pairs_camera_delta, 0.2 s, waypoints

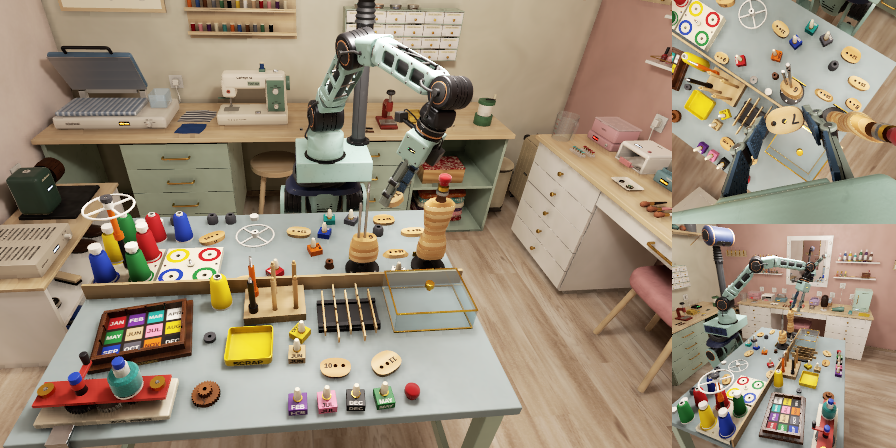R 144 -78 1012, -30 66 69, 59 -44 67, 64. Base. Camera 1683, 3 -82 -57

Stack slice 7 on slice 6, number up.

position x=-10 y=-13 z=+8 rotation rx=+0.2 ry=+7.3 rz=+5.3 grip=-5 | base forward=+0 left=+0 turn_left=+0.0
